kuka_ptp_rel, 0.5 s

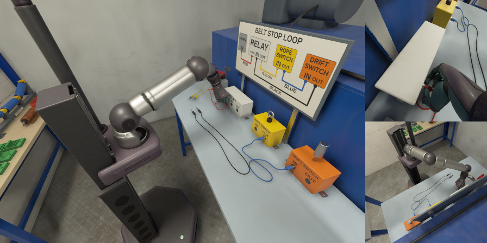R joints 5 74 50 58 103 -77 -17, 709 111 34, 40 18 -90, -27 -91 -31, 3, tips 13 33 107, 18 57 110, 7 45 63, -10 43 56, -22 42 51. Torso joints 726. Base. Camera 1 -566 652, 37 69 -62, 83 -55 -11

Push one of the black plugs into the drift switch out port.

PTP_REL {A1 2.32, A2 -4.69, A3 1.11, A4 7.83, A5 0.23, A6 0.05, A7 1.90}
GRIP(13.6)
SET_thumb({thumb_x 3.5, thumb_y -3.8, thumb_z -0.3})
SET_index({index_x -0.8, index_y 8.1, index_z -1.6})
SET_middle({middle_x -1.0, middle_y -1.1, middle_z 9.9})
SET_ring({ring_x 0.2, ring_y -2.4, ring_z 6.0})
SET_little({little_x 0.5, little_y -2.3, little_z 5.6})
SET_base({forward -0.1, left -0.1, turn_left 0.06})
